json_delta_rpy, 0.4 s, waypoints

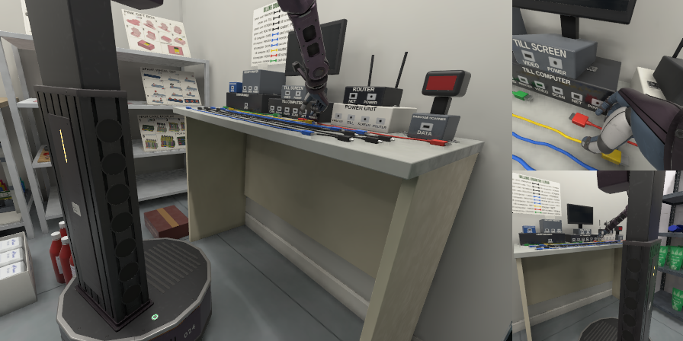R 434 -416 884, 20 49 -85, 92 -39 0, 27, tips 13 12 104, 13 67 105, 6 36 62, -8 34 55, -18 33 50. Base. Camera -394 -733 939, 81 51 -31, 55 -84 6

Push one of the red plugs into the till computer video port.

{"arm": {"position": {"x": 2.1, "y": -0.9, "z": -0.7}, "rotation": {"roll": 0.1, "pitch": -0.4, "yaw": -0.5}, "grip": 0.33, "thumb": {"thumb_x": 0.1, "thumb_y": -0.2, "thumb_z": 0.0}, "middle": {"middle_x": 0.0, "middle_y": 0.0, "middle_z": 0.1}, "little": {"little_x": 0.2, "little_y": -0.1, "little_z": 0.1}}, "base": {"forward": 0.0, "left": 0.1, "turn_left": 0.0}}
